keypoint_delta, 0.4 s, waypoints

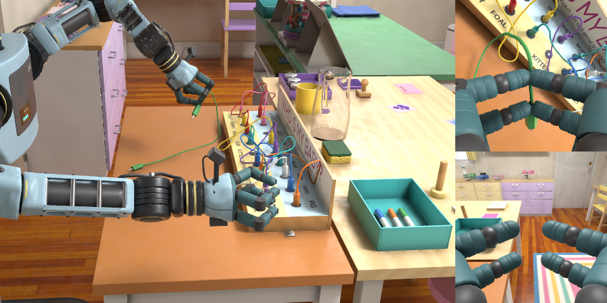R 102 471 837, 100 0 9, 9 -1 -100, 19, tips 19 -18 109, 19 18 109, -19 18 109, -19 -18 109. L -49 517 1425, 62 77 15, 66 -41 -63, 0, tips 19 5 109, 19 -8 109, -19 -7 108, -19 7 108. Base. Camera 696, 1 42 91, 100 -2 0

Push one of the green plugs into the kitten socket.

R500500500500500496500500505t500500500i500500500m500500500r500499500 L534514503538459481548460488t500497497i500505496m500503498r500497498 B500500500
